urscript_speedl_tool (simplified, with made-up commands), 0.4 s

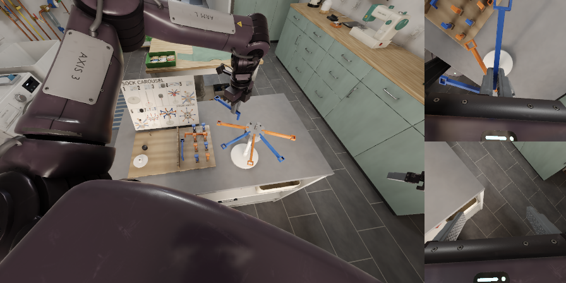R 570 386 108, 40 83 39, 86 -20 -47, 110. L 93 429 433, -1 100 2, 71 -1 71, 7. Base. Head 22 57. Camera 1609, 0 84 54, 100 0 0

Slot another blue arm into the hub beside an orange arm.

right: speedl(in_tool([0.000, 0.001, 0.000, 0.00, 0.00, 0.00]), a=5)
right: rq_move(0)
left: speedl(in_tool([-0.106, 0.096, 0.014, 0.02, -0.05, 0.54]), a=5)
left: rq_move(255)
set_base([0.000, 0.000, 0.000])
set_head([0.00, 0.00])
